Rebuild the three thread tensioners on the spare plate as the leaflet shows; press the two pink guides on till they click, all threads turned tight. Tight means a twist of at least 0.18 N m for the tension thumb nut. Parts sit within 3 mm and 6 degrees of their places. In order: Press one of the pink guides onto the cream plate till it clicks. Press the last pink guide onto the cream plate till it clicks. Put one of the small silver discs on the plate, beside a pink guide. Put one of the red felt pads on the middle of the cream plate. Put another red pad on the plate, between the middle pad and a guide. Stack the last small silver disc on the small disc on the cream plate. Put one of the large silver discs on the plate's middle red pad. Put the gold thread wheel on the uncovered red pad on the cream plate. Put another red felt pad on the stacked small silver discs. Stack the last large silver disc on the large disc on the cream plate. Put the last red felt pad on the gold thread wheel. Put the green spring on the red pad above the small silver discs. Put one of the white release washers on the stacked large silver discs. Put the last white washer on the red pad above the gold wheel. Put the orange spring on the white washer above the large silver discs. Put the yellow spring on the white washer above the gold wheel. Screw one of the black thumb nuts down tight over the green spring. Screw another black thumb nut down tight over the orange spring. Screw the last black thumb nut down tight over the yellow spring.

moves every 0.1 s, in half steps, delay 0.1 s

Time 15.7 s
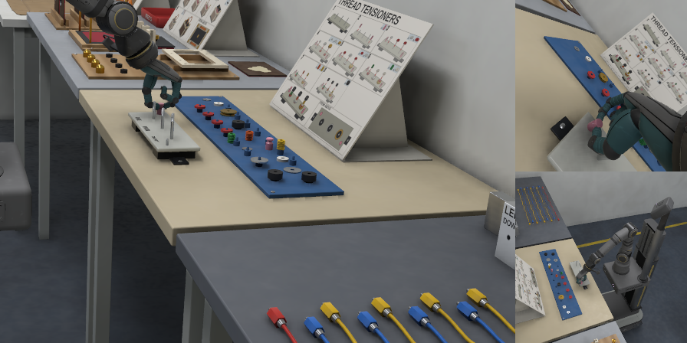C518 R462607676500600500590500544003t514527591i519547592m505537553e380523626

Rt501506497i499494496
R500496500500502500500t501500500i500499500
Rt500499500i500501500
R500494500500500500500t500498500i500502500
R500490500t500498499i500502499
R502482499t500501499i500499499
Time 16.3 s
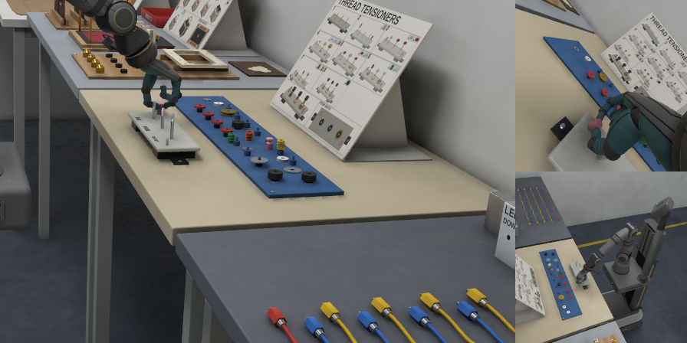C518 R462606676500600500590500543006t514525591i519549593m505537553e380523626

R513472494t500496500i500506500m500499503
R526464485500502500500t500494501i499509500m500500505
R554468469500506500500t500496500i498508500m500500505
R579478452500510500500i497504499m500500505
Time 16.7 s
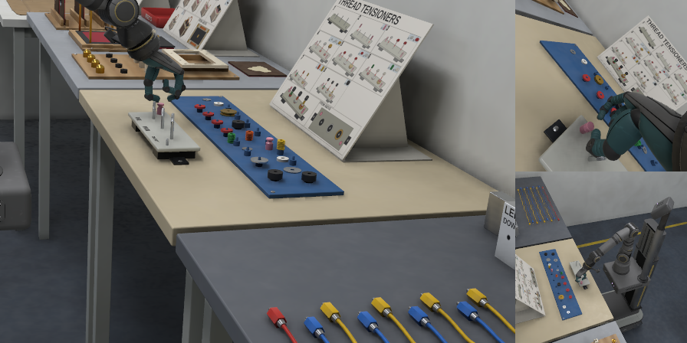C518 R465601675500600500590499543014t514520591i518556592m505537557e380523626

R598488441500510500500m500500504
R603494438500510500500i498500500m500500503
R604496440500510500500i498500500
R602498441500512500500m500500501
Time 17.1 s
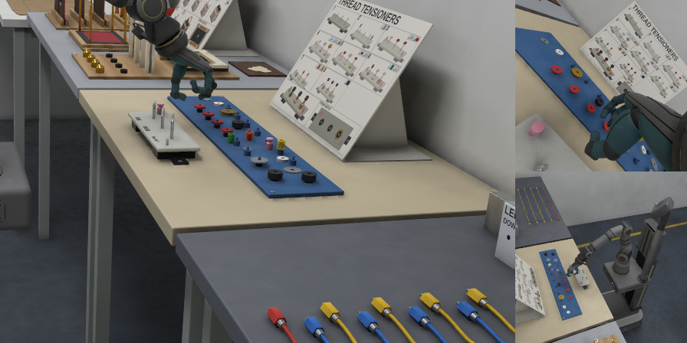C518 R479599666500600500592500538015t514520591i516558592m505537561e391524621

R602498441500512500500e578528464
R601496439499512498500e574534466
R601498439499510498500e574538470
R599500442499510498500
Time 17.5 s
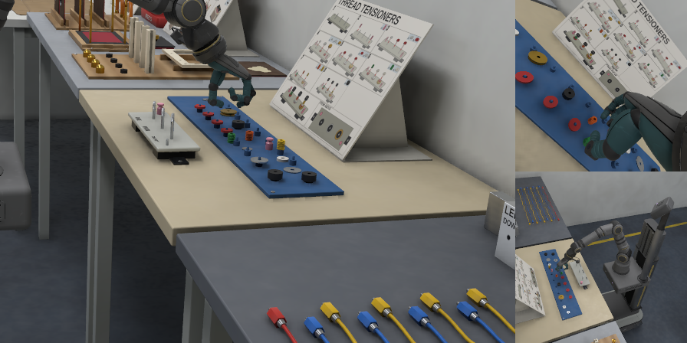C518 R498598655499600500595501531015t514520591i514558592m505537562e406529614

R582506453499508498500
R563510465499508498500
R536510478
R519510488
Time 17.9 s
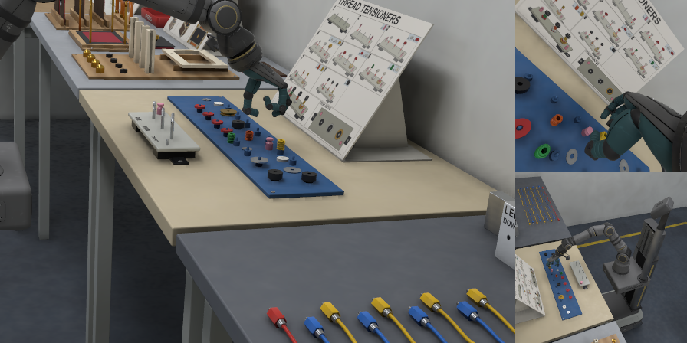C518 R514599646500600500597501526015t514520591i514558592m505537562e417536611

R507506496
hold
hold
hold
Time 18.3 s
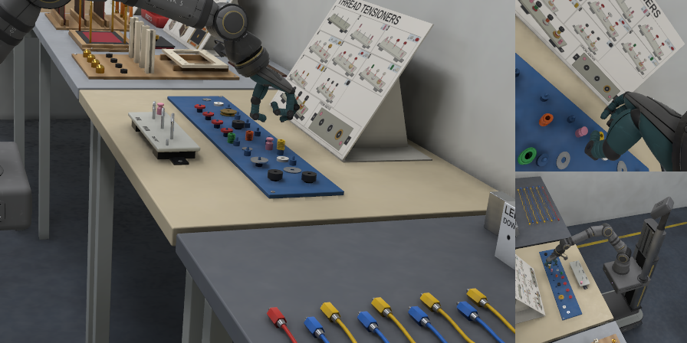C518 R516601644500600500597500525015t514520591i514558592m505537562e419537611

hold
hold
hold
R498500501
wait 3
R500514500
R501528502
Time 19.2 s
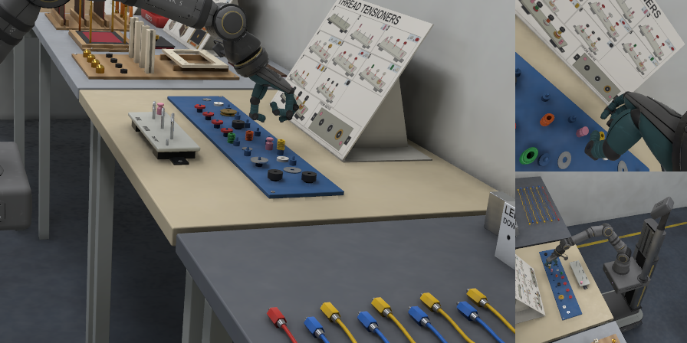C518 R516601644500600500597500525015t514520591i514558592m505537562e419537611

R501546502
R500552500
R500542500
R500528500t500503500i500497500
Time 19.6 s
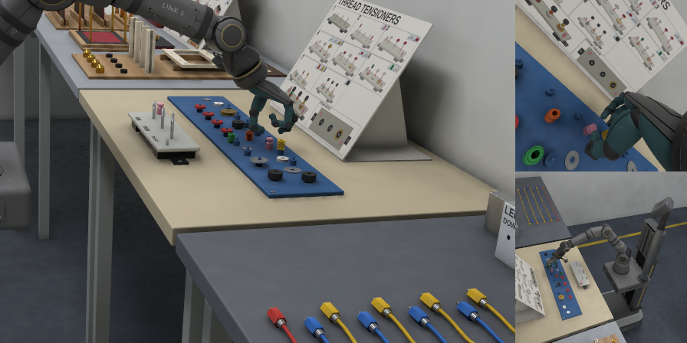C518 R516608645500600500597500525015t514520591i514558592m505537562e420538611

R500514500t500505500i500495500
R500506500
Rt500503500i500495500
Rt500502500i500495500
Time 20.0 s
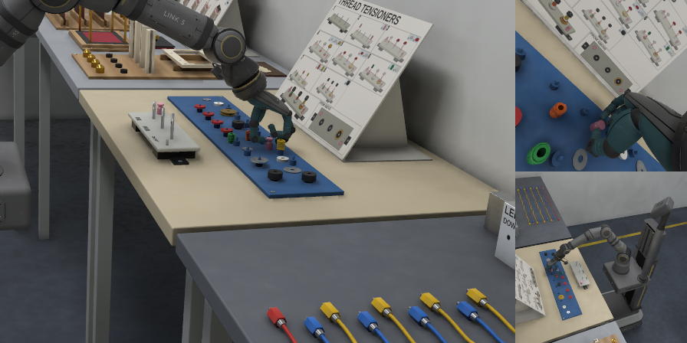C518 R516612645500600500597500525009t514524591i515554592m505537562e421539611

Rt500502500i500495500
Rt500502500i501495500
Rt500503500i501495500
Rt500500499i500498499
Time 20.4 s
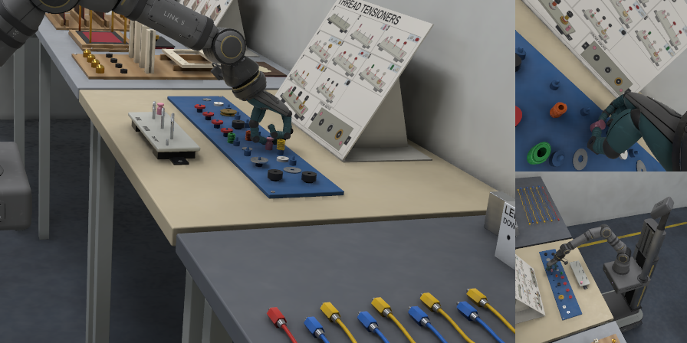C518 R516612645500600500597500525004t514526591i515549592m505537562e421539611

Rt501503497i501497497m500500498
Rt501506496i501495496m500500497
hold
Rt501506498i501494497m500500497
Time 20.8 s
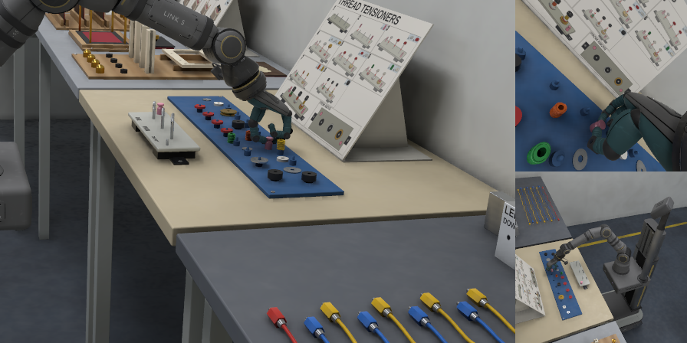C518 R516612645500600500597500525004t515526590i516548591m505537560e421539611

R500492500
R497484499m500500497
R488472493500498500500t500506498
R473464486500496500500
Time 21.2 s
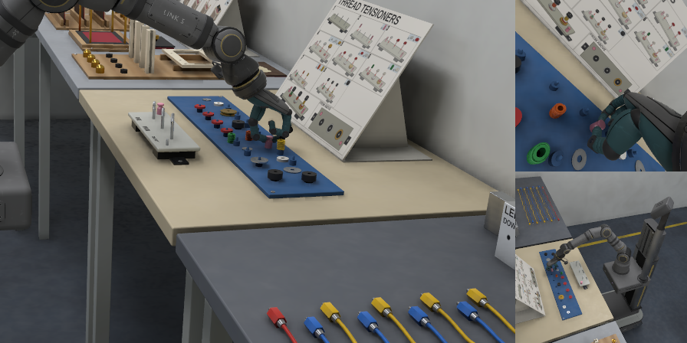C518 R516610645500600500597500525003t515526590i516548592m506537557e421539611

R447464473502492499500m500500498
R420470464501490502500
R404478454501488502500
R398484452501488502500m500501498
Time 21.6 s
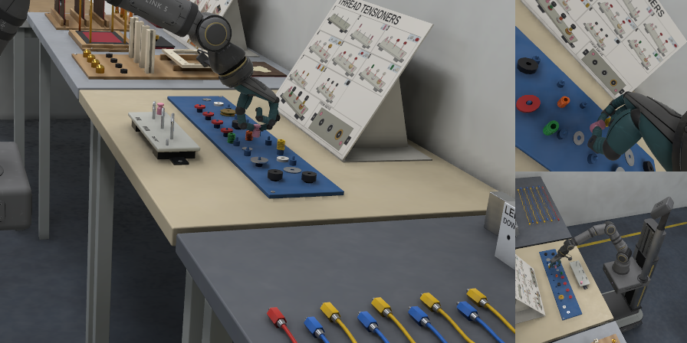C518 R505604639501600500595499530003t515527590i516548592m506537555e407530607

R400488451501488502500e403464492
R404490454501488502500e404468518
R424494464
R446498476499494503500e449482563
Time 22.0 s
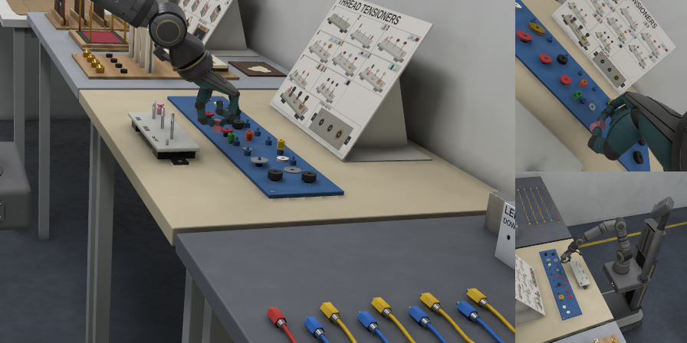C518 R489601632501600501593499536004t515527590i516548592m506538553e394525607

R458498483498496505500e469490613
R470500488499496503500e485500641
R475502490500496500500e492508611
R479500488e490508561
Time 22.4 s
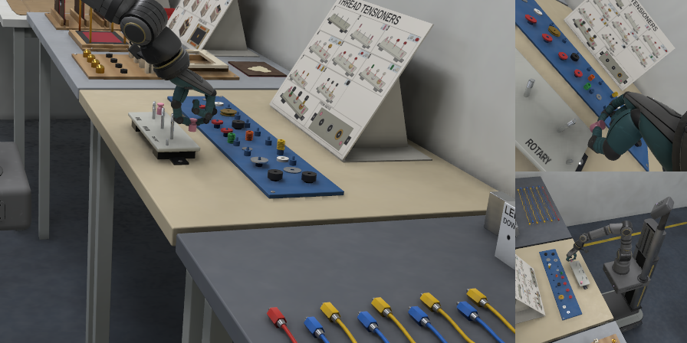C518 R480601628499600499592501539004t514527590i516548592m506538553e386523625

R472498485502496499500
R465500484500496500500
R459504480500494500500
R465508484
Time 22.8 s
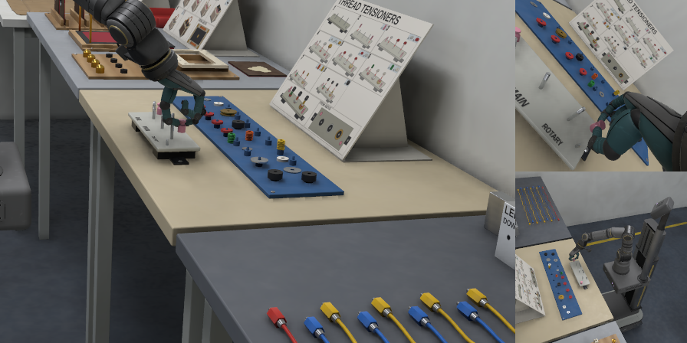C518 R475601625500600500591500541004t514527590i516548592m506538553e384524634

R479512488
hold
hold
hold
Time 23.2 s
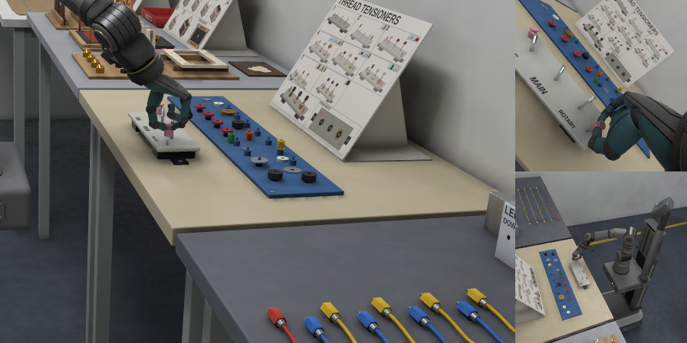C518 R470603623501600500590499543004t514527590i516548592m506538553e381525636

R500500500
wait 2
R500502500
R500504500499500498500
R500506500499500494500
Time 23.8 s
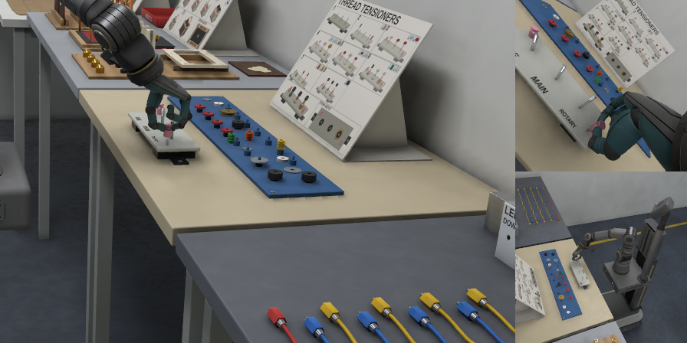C518 R470603623500600500590500543004t514527590i516548592m506538553e381525636

R500506500499500494500
R501510502
R501514502499500498500
R502516499
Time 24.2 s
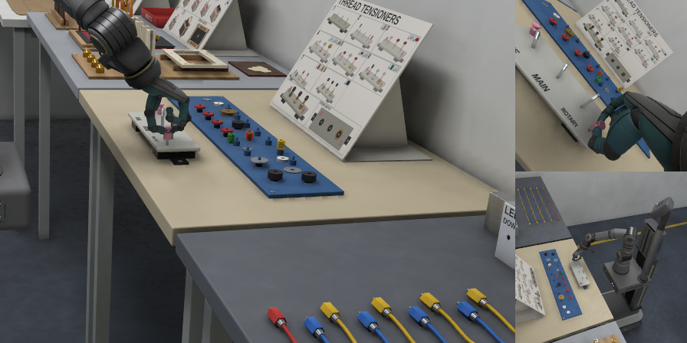C518 R470605623503600499590497543004t514527590i516548592m506538553e381525636

R502512499
R502506499
Rt502506498i501494497
hold
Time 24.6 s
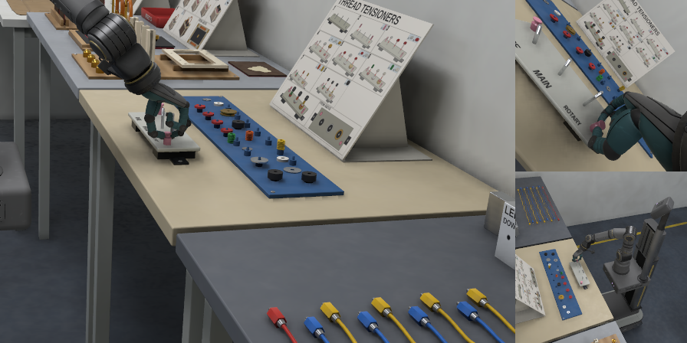C518 R470607623504600499590497543004t514527590i516548592m506538553e381524635

hold
R500504500t502507497i501493496
R500510500t501510495i501490494
R500512500
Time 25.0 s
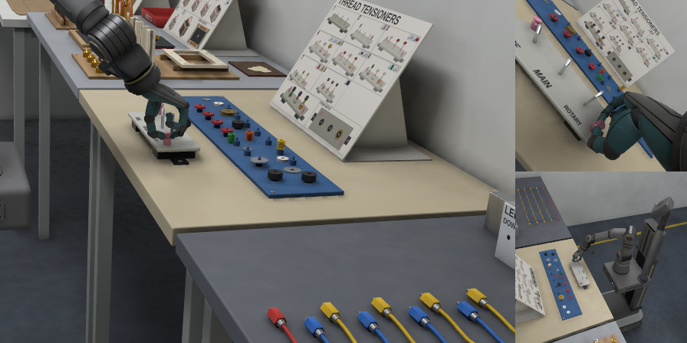C518 R470607623504600499590497543004t515527590i516548592m506538553e381524634

R500514500t501511495
R500516500
R500516500
R500516500
